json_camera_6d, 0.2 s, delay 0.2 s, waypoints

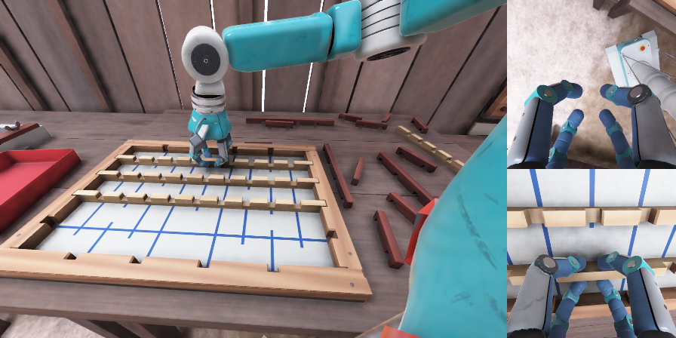R -95 -22 435, -9 74 67, -66 -55 51, 22, tips 0 -18 122, 18 0 123, 0 18 122, -18 0 122. L -435 80 -21, 1 79 61, 39 -56 73, 31, tips 0 22 123, 22 0 123, 0 -22 123, -22 0 123. Base. Head -43 38. Camera 277, 0 -79 -61
{"right": {"position": [-0.095, -0.022, 0.435], "rotation": [-0.742, 0.396, -0.540, -0.664, -0.545, 0.512], "gripper": 0.022, "thumb": [0.000, -0.018, 0.122], "index": [0.018, 0.000, 0.123], "middle": [0.000, 0.018, 0.122], "ring": [-0.018, 0.000, 0.122]}, "left": {"position": [-0.435, 0.080, -0.021], "rotation": [-0.922, -0.230, 0.312, 0.387, -0.562, 0.731], "gripper": 0.031, "thumb": [0.000, 0.022, 0.123], "index": [0.022, 0.000, 0.123], "middle": [0.000, -0.022, 0.123], "ring": [-0.022, 0.000, 0.123]}, "base": [0.000, 0.000, 0.000], "head": [-0.752, 0.658]}

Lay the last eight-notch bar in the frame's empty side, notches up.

{"right": {"position": [-0.085, -0.046, 0.417], "rotation": [-0.742, 0.396, -0.540, -0.664, -0.546, 0.512], "gripper": 0.026, "thumb": [0.000, -0.020, 0.122], "index": [0.021, 0.000, 0.123], "middle": [0.000, 0.021, 0.122], "ring": [-0.020, 0.000, 0.122]}, "left": {"position": [-0.435, 0.081, -0.021], "rotation": [-0.922, -0.230, 0.312, 0.387, -0.562, 0.731], "gripper": 0.031, "thumb": [0.000, 0.023, 0.123], "index": [0.023, 0.000, 0.123], "middle": [0.000, -0.022, 0.123], "ring": [-0.022, 0.000, 0.123]}, "base": [0.000, 0.000, 0.001], "head": [-0.745, 0.658]}
